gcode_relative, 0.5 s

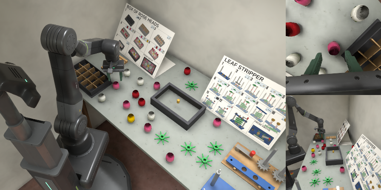R 427 -95 87, 0 0 -100, -26 97 0, 54. Base. Camera -513 -497 1151, 62 16 -77, 25 -97 0

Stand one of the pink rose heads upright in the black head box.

G91 G1 X2.9 Y1.0 Z-18.7
